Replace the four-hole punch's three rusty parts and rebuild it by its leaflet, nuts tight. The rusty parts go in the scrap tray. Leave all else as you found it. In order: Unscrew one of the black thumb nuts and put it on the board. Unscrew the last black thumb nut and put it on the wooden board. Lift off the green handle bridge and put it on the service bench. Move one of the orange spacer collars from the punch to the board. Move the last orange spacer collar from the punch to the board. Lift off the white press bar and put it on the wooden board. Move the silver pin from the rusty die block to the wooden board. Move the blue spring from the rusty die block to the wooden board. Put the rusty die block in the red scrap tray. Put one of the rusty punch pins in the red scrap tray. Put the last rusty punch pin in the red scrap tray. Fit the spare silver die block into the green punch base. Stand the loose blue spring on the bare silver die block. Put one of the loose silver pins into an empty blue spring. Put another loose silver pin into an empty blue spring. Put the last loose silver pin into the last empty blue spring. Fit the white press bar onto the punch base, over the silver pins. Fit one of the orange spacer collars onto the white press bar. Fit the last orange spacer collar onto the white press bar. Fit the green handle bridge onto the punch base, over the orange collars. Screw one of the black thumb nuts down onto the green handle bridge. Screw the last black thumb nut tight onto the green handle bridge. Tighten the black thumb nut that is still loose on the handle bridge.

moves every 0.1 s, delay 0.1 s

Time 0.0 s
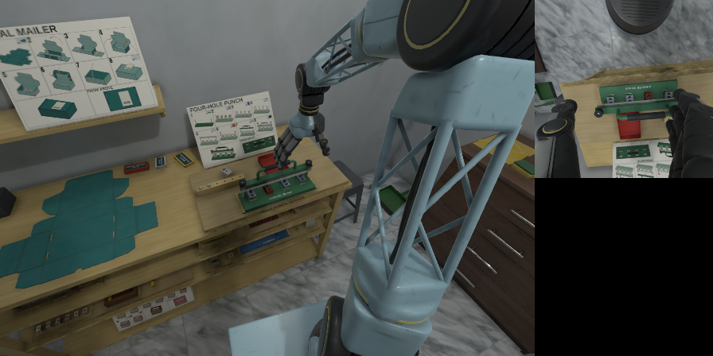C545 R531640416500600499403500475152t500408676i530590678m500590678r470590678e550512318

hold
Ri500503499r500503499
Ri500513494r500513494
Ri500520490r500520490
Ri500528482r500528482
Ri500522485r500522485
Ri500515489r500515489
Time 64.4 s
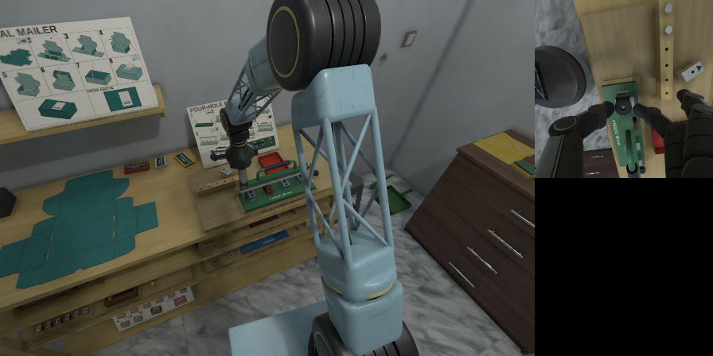C545 R475671416500600500499500600031t500472676i530595676m500526677r470608670e513525337

R500500500500544500500i500518490r500508494
R500500500500527500500t500499500i500520488m500501500r500510492
R500500500500509500500i500518488r500509494
Ri500514490m500501501
Ri500509493r500511490
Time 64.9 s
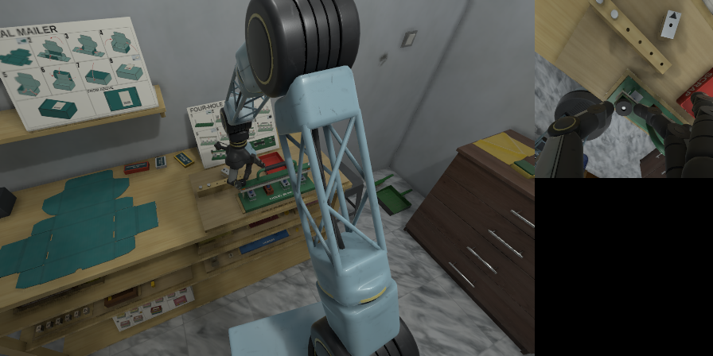C545 R475671416500600500549500587032t500471676i530616664m500527677r470615666e509525335

Rt500501500i500506495r500509492
Rt500505500m500496500
R501500499m500495500
Rm500495500
Rt500499500m500495500
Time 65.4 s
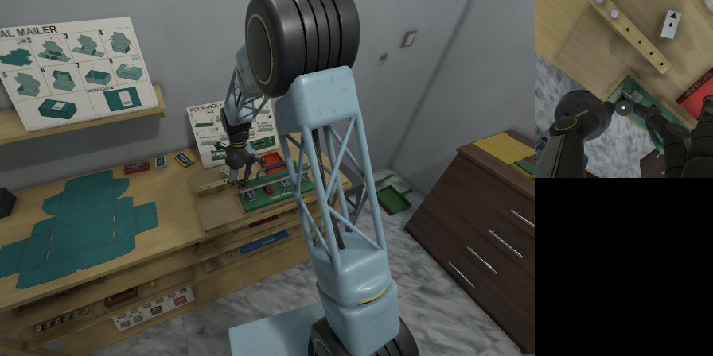C545 R475671415500600500549500587027t500474676i530624657m500525678r470624657e509525335

Rt500503499i500499501m500495498r500499501
Rt500507498i500495504m500489496r500495505
Rt500511496i500493506m500486494r500493506
R500500500500499500500t500510497i500493506r500492506
R500500500500497500500t500510497i500492506m500486495r500492506
R500499500500492500500i500492506r500492506e507500502
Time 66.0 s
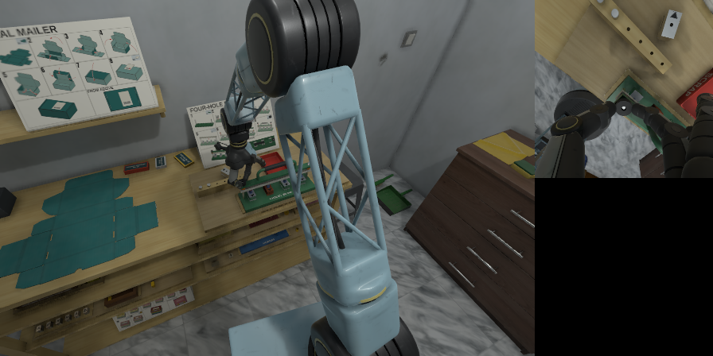C545 R475671415500600500547500588024t500475675i530617664m500522678r470616664e509525335

R500499500500476500500i500492506r500492505
R500499500500461500500i500492505r500492505
R500499500500455500500i500492505r500492505
R500499500500454500500i500495503r500492505
R500499500500453500500i500495503m500485495r500492505
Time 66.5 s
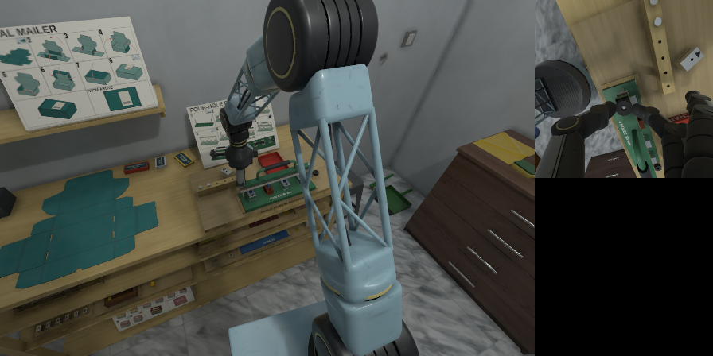C545 R475671415500600500480500598024t500476675i530605672m500523678r470604672e516525339

R500499500500453500500
R500499500500454500500
R500499500500454501500
R500499500500454501500
R500499500501454500500
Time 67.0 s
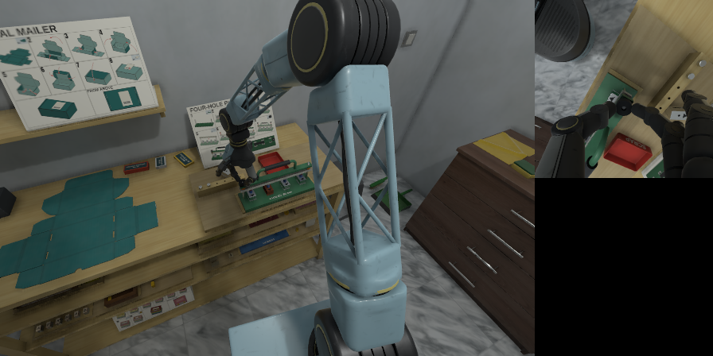C545 R475671415500600500411500546024t500475675i530602674m500523678r470599675e526527343

R500499499501454500500
R500499499500454500500
R500499500500454500500
R500499500500453500500
R500499499500453500500
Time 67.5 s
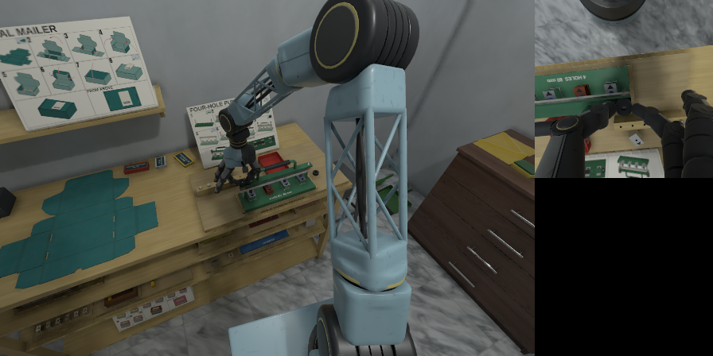C545 R475671415500600500409500459024t500475676i530602674m500522678r470598675e535529348

R500499500500454500500
R500499500500454500500e522509512
R500499500500454500500
R501499500500454500500
R500499500500454500500
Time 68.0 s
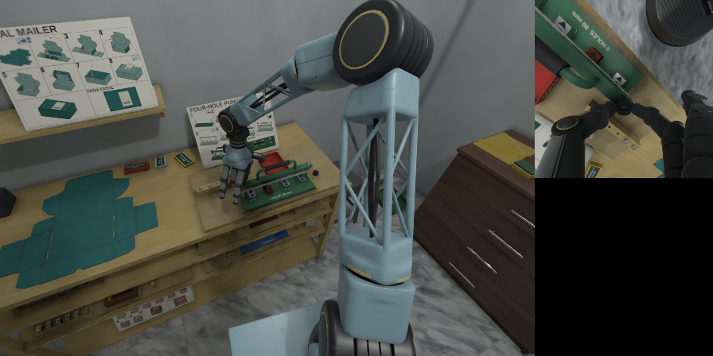C545 R475671415500600500474500403024t500475676i530602674m500523678r470598675e546534354

R500499500500454500500
R500499500500454500500
R501499500500454500500
R501499500500454500500
R500499500501454500500
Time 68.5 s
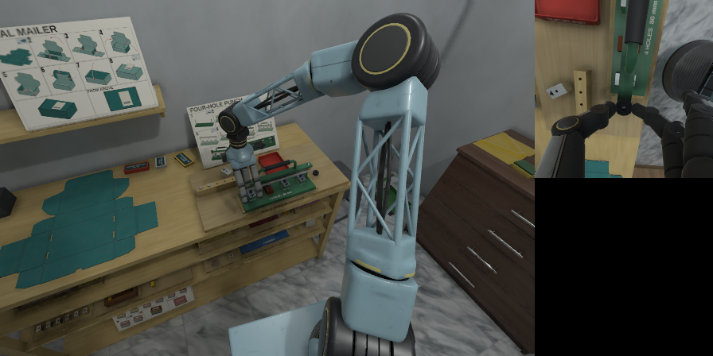C545 R475671415501600500559499419024t500475676i530602674m500522678r470598675e556541360

R500499500500468501500
R500499500500487500500
R500499500
hold
Rt500508497i500499500m500487495
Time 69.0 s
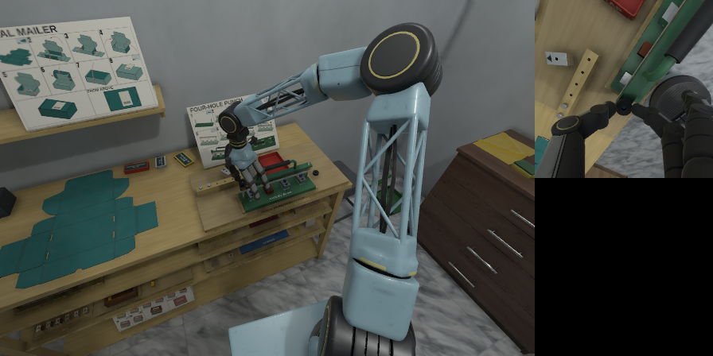C545 R475671415501600500580500440024t500476676i530602674m500522678r470598675e560544362

Rt500504499m500494498e505504502
Rt500499500i500501500m500501500
Ri500501500e506505503
Rt500499500
Rt500499500m500501500
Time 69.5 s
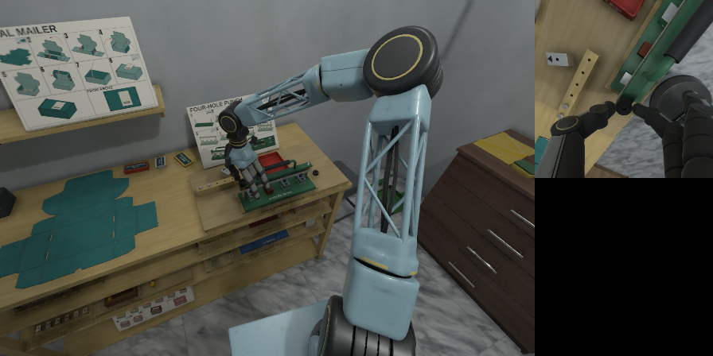C545 R475670415500600500580500440027t500474676i530602674m500524678r470598675e562546363

Rt500498500m500502500
Rt500496500m500503500
Rt500497500
Ri500511493r500512493
Ri500512492r500519488
R500500500500502500500i500512492r500519487
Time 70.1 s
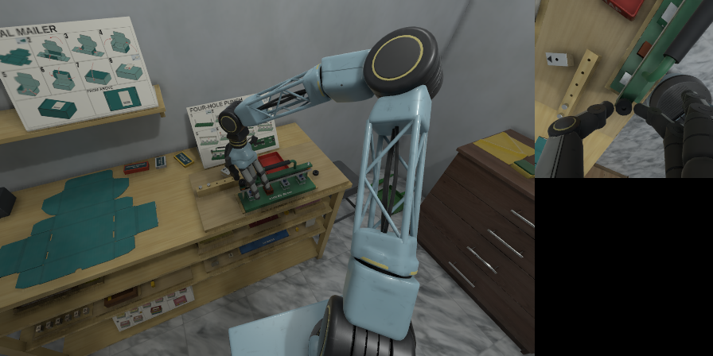C545 R475670415500600500580500440033t500471676i530606671m500527678r470604672e562546363

R500500500500505500500i500511491r500515489e504503502
R500499500500519501500i500512491r500509492e500498499
R501500500500535501500i500510492r500506495
R499499499500543500500r500503497
R499500500499544500500r500502498
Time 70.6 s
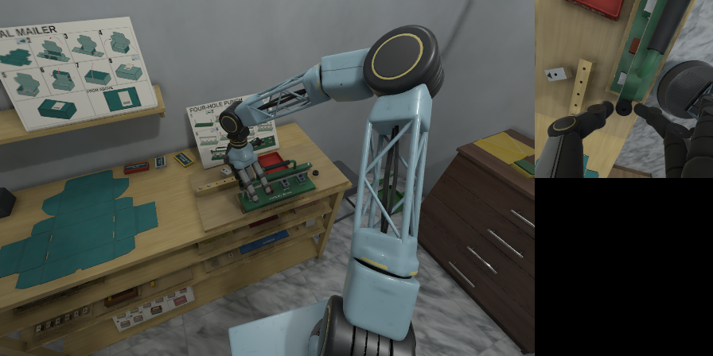C545 R475671415500600500552500414033t500471676i530624658m500527678r470623658e558542361

R501500501499543500500r500501499e477483486
R501500500500544500500
R499499499500546500500
R500499500500546500500
R501500501500546500500
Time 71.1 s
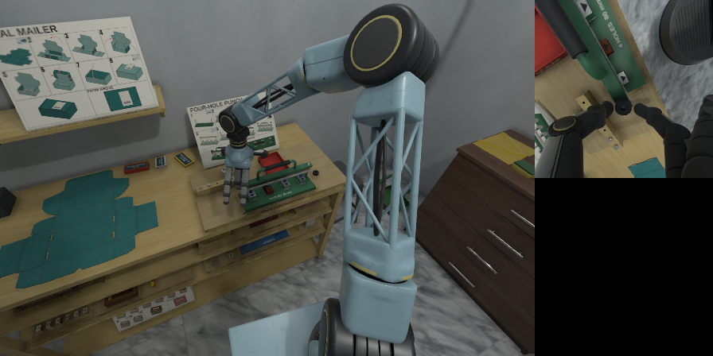C545 R475670415500600500468500405033t500471676i530624657m500527678r470625657e546534353

R500500500500546500500
R500500500499546500500
R501499500499546500500
R500500500500546500500
R500500499500546500500
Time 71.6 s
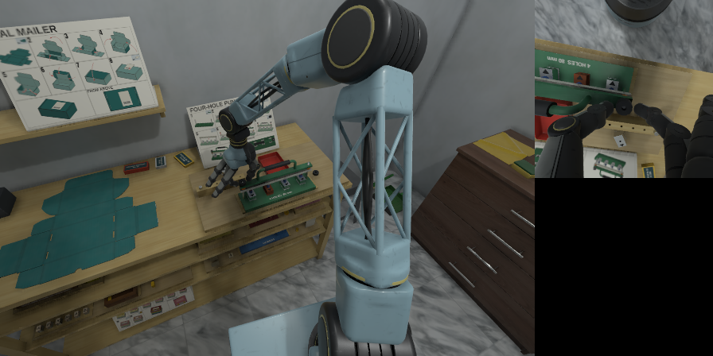C545 R475670416500600500406500465033t500471676i530624657m500527678r470625657e535529348

R500500499500546500500
R500499500500546500500
R500499500500546500500
R500500500500546500500e486497493
R501500500500546500500
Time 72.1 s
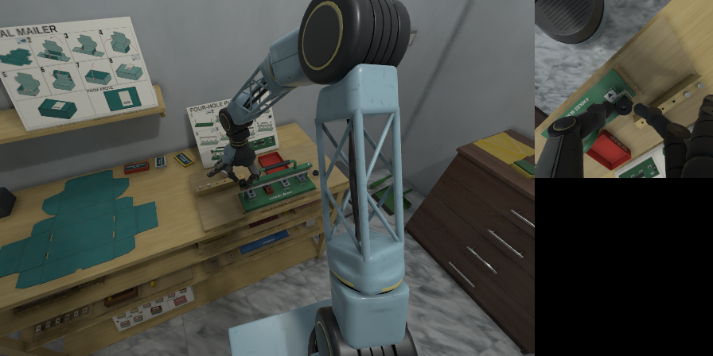C545 R475670415500600500414500552033t500471676i530624657m500527678r470625657e526526343

R501500500500546500500
R499500499500546500500
R500500500500546500500
R501500500500546500500
R500500500500546500500
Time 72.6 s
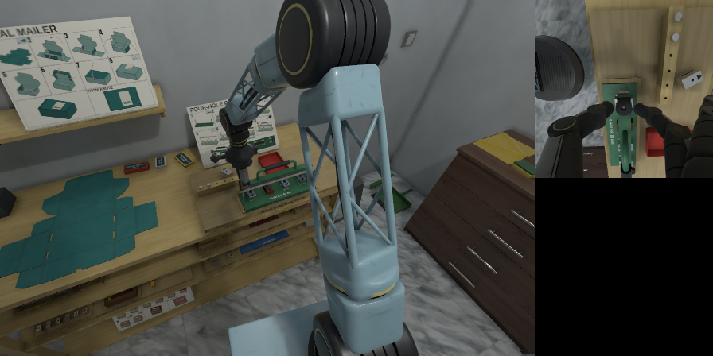C545 R475670415500600500486500599033t500471676i530624657m500527678r470625657e517525338

R500500500500545500500
R500500500500540500500
R500500500500522500500
R500500500500506500500
hold
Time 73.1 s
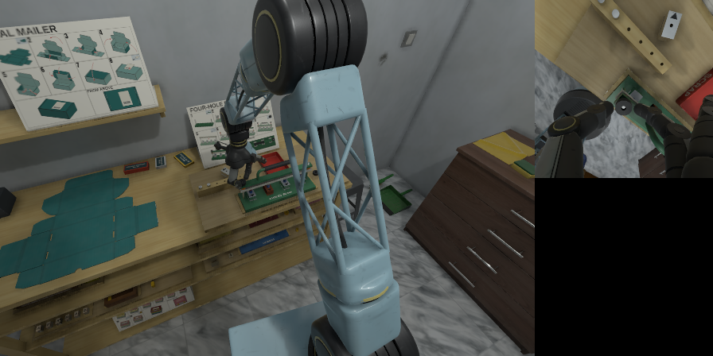C545 R475670416500600500549500587033t500471676i530624657m500527678r470625657e511525336

hold
Rt500502500m500497500
Rt500505500m500494500
hold
Rt500505500m500494500
Rt500502499m500496498
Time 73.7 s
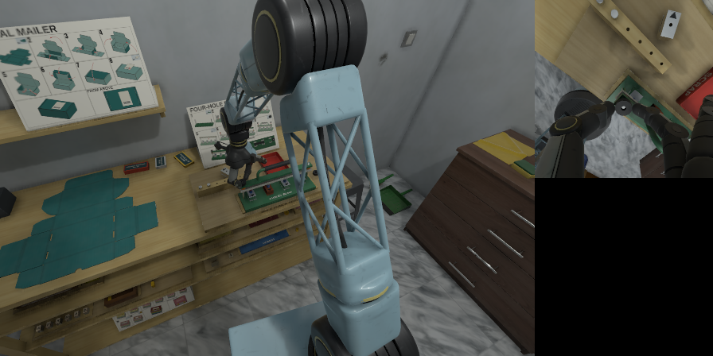C545 R475670415500600500548500588026t500474676i530624657m500524679r470625657e511525336

Rt500505498i500498502m500490496r500495504
Rt500509496i500493506m500485494r500493506
Ri500491508r500493506
R500499500500499500500t500510497i500491507m500485495r500492506
R500499500500497500500t500509497i500491506r500492506
R500499500500489500500i500493505r500492506
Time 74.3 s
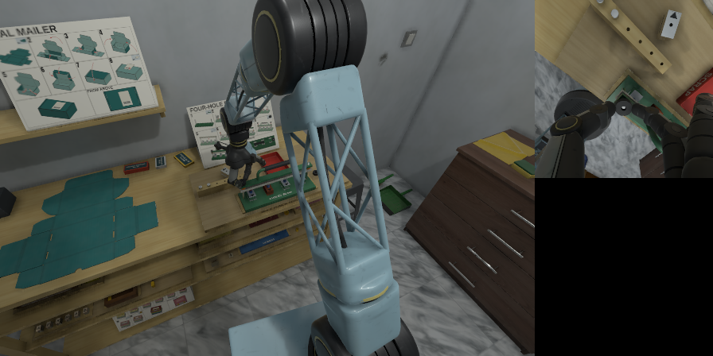C545 R475671415500600500547500588025t500475675i530614666m500523678r470616664e511525336

R500499500500473500500r500492505
R500499500500459500500i500501499r500492505
R500499499500454500500r500492505
R500499499500454500500r500492505
R500499500500454500500r500492504
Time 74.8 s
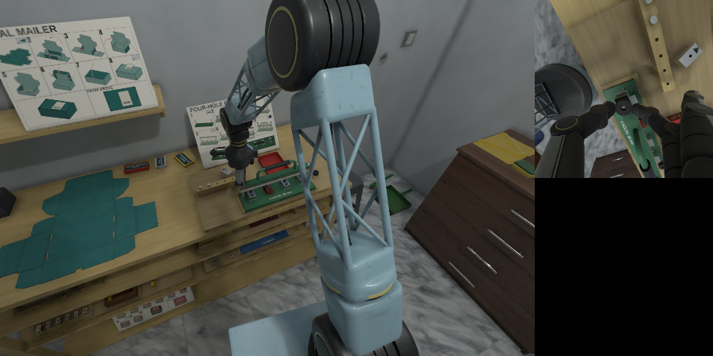C545 R475671415500600500485500599025t500475675i530604673m500523678r470604672e518525339

R500499500500453500500
R500499499500453500500
R500499499500454500500i500505497r500497501e521503509
R500499500500454500500
R500499500500454500500
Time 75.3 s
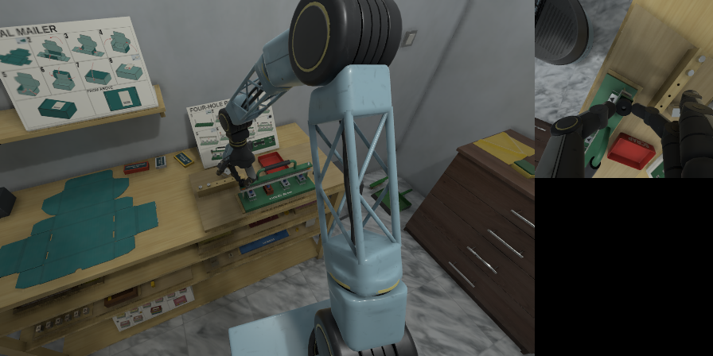C545 R475670415500600500414500550025t500475675i530604673m500523678r470596676e528527344

R500499499500454500500
R500499499500454500500
R500499500500454500500
R500498500500454500500
R500498500500453500500
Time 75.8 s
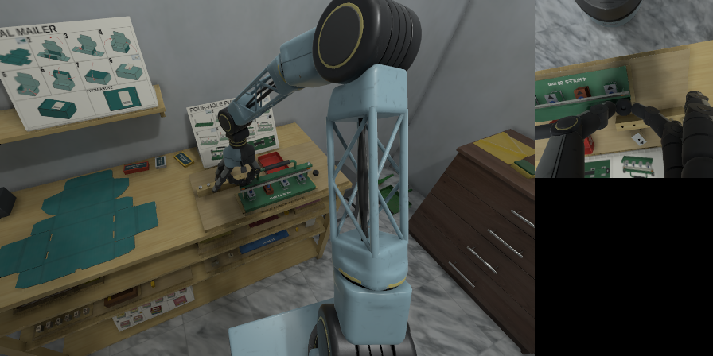C545 R475670415500600500406500465024t500475675i530608671m500522678r470595676e537530349

R500499500500453500500
R501499500500454500500
R501498500500454500500
R500498500500454500500
R500499500500454500500
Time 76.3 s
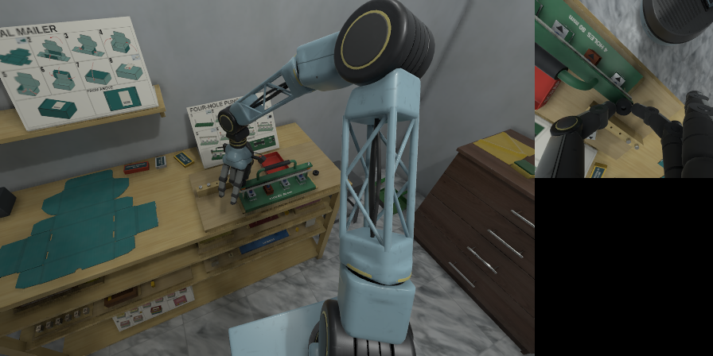C545 R475670415500600500469500405024t500475675i530608671m500523678r470595676e548535355

R500499500500454500500
R500499500500454500500e523514513
R500499500500454501500
R501499500500454501500
R500499500501456500500
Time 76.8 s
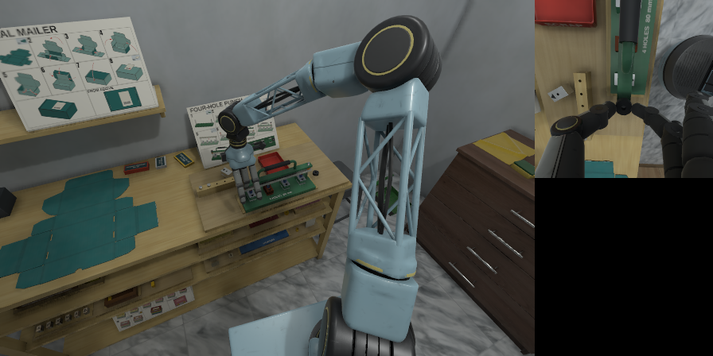C545 R475671415500600500554500416024t500475675i530608671m500523678r470595676e559543361

R500499500501471500500
R500499500500490500500
hold
hold
R500499500500500500500
